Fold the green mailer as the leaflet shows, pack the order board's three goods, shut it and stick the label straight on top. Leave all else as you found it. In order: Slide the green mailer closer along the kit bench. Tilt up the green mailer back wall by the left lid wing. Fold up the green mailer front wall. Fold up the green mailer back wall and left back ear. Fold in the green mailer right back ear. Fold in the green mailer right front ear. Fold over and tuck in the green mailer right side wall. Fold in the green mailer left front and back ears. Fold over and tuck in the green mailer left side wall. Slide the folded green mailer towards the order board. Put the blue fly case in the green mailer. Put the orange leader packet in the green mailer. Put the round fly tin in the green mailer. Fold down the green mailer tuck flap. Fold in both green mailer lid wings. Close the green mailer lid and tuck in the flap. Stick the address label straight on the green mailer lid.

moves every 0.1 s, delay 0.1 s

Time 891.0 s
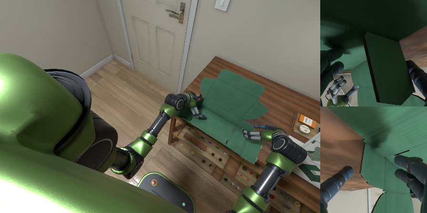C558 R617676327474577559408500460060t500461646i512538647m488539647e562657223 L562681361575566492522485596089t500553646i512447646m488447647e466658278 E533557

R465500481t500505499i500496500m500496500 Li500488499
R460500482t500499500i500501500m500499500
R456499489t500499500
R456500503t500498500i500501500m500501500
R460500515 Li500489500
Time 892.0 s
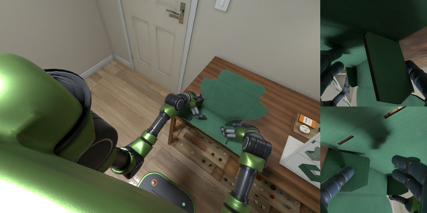C558 R590677329475577559408500461055t500462646i512534646m488534646e554658214 L562681361575566492523485596089t500553646i512447647m488447647e466658279 E533557

Rt500509498i500493499m500493499
Rt500498501i500502501m500502501 L499508497
Rt500494502 Lt500499500i500491499
Rt500493502
Rt500495501
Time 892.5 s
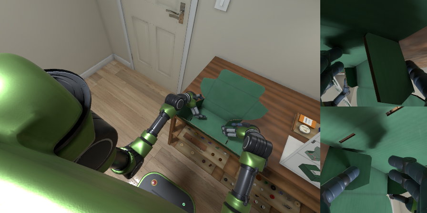C558 R591676329474577559408500460045t500468645i512531646m488531646e554658214 L562681361575566492523485596089t500553645i512447647m488447647e466658279 E533557

Rt500496501
R503498496t500501500i500499500m500499500 L499508497i500492500
R511492483499498500500t500506499i500496500m500496500
R519483467498497499500t500508498i500495499m500495499
R521474456495493497500t500509498i500493499m500493499
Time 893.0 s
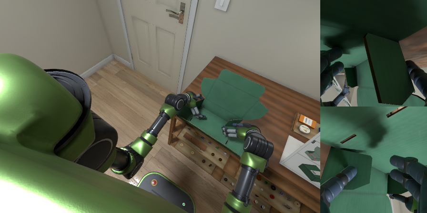C558 R592675328474577559408500460047t500467646i512531647m488531647e554658214 L562681361575565492523485596089t500553645i512447646m488447647e466658279 E533557

R515469450493490496500t500499500i500501500m500501500 Li500493500
R502471443492489495500
R488477436492489496500 Lt500498500
R476486435493491497500m500501500
R469495438495493497500 Li500493500
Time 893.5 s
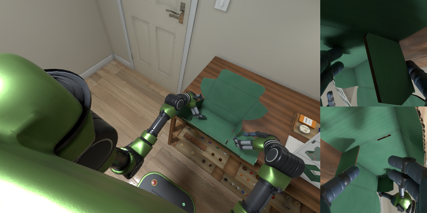C558 R596665307472582549413501450043t500470645i512530646m488530646e551658209 L562681361575566492523485596089t500553645i512447646m488447647e466658278 E533557

R463508445496494498500
R461519452496495498500 Li500494500
R467527464
R478533477
R490537491499499500500
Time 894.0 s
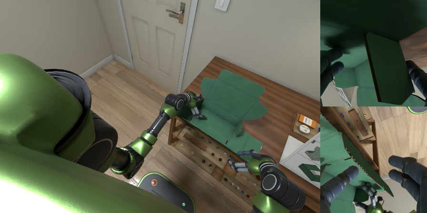C558 R583668286471586542418500443044t500469645i512530646m488530646e536654190 L562681361575565492523485596089t500553645i512447646m488447647e466658279 E533557

R501536502
R510525511 L499509498i500494501
R517510517
R521497524 Lt500498501
R522490530
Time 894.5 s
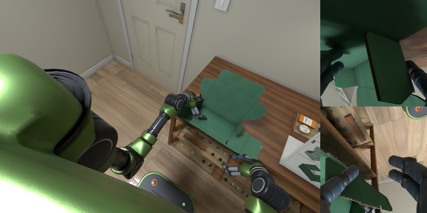C558 R583680286471586541418500442044t500469645i512530646m488530646e534653187 L562681361575565492523485596089t500553645i512448647m488447647e466658279 E533557

R518487537 Li500494500
R509486542 Lt500498500i500496500
R497488543t500503500i500497500m500497500 Lt500499500i500499500
R486492541t500506499i500495499m500495499
R480498537t500508499i500494499m500494499 L500509498
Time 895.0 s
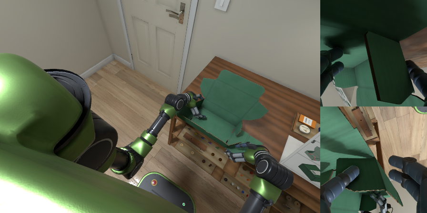C558 R589676301471587541418500442042t500470645i512530646m488529646e546657201 L562681361575565492522486596089t500553646i512448647m488447647e466658279 E533557

R478503532t500507498i500494499m500493499
R481505524
R484506516t500503500
R487504509t500500501
R490503504
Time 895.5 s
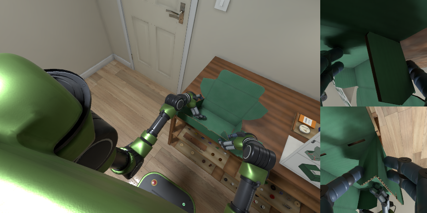C558 R581676312471587541418500442029t500478643i512523645m488526646e551658206 L562681361575565492522486596089t500554646i512448646m488447647e466658279 E533557

Rt500502500i500499500m500495499
Rt500504499i500498500
R499500500t500501499i500500501m500499500
R499500500t500499500i500502500
Ri500502500
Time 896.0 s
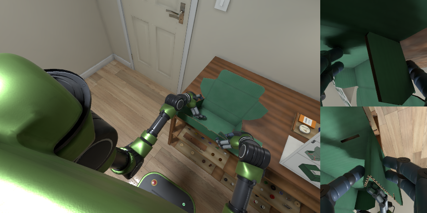C558 R579677313471587541418500442026t500479644i512521646m488523646e551658205 L562681361575565492522486596089t500554646i512448646m488447647e466658279 E533557

Rt500498501
Rt500501500i500499500m500498500
hold
hold
L499509497t500494500i500503501m500504500
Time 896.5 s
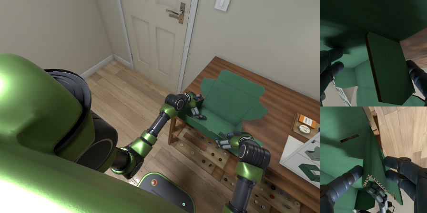C558 R578677313471586541418500442029t500477644i512522646m488524646e550658205 L562681361575565492522486596089t500554646i512448646m488447647e466658279 E533557

L499509496t500488500i500508501m500509500
Rm500497500 L499509495t500481499i500513501m500513500
L499509495
L499508495t500482498i500517500m500512499
Rt500502500i500499500 Lt500488499i500514500m500506499
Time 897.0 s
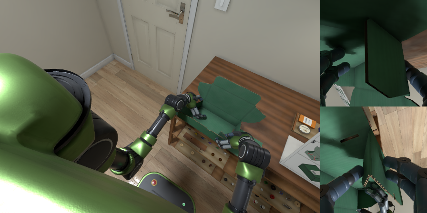C558 R578677313471586541418500442028t500478644i512522646m488524646e551658205 L562681360575565492522486596073t500545645i512450646m488459647e465658278 E533557

L499508496t500490500i500513500m500502500
Rt500503499i500498500m500496499 L499508497t500498501i500504501m500494501
Rt500503499i500498500m500495499 L499507497t500504501i500496501m500489501
Ri500499500 Lt500505500i500495501m500489500
Rt500500501m500496499 Lt500504500i500493501
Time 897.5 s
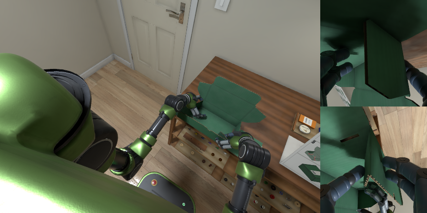C558 R578677313471586541418500442025t500479644i512520645m488523646e550658205 L562681360575565493522485596070t500546645i512458646m488459647e465658278 E533557

Lt500502500i500492501
Rt500501500 Li500490501
Li500489501
Lt500499500i500488501
Lt500498500i500487501
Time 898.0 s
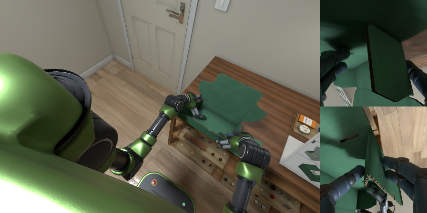C558 R578677313471586541418500442025t500479645i512520645m488523646e550658205 L562681360575566493522485596079t500551645i512458646m488452647e465658278 E533557

R500499499m500497500 Li500486500
R501497495500501500500t500501500m500499500 L499508497t500497500i500485500
R504494490t500499500i500501500m500501500 L499509497i500484500
R513490482500502500500t500497500i500503500m500502500 Li500483500
R523486476t500496500i500504500m500503499 Li500483500
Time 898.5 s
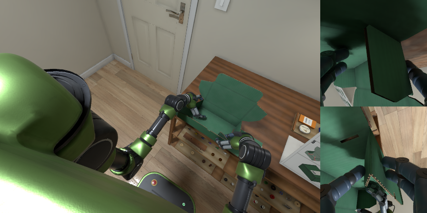C558 R579676312471587541418500443026t500479645i512520645m488525647e550658204 L562681360575565493522485596079t500550645i512457646m488452647e465658278 E533557

R531486471501503500500t500494500i500505500m500503499 Li500482500
R534489468503506501500t500490501i500509501m500508500 Lt500497500i500481500
R531495467507516503500i500509501m500509500 Li500480500
R526499468511527504500 Li500479499
R519502470514535505500m500501500 Lt500498501i500479499
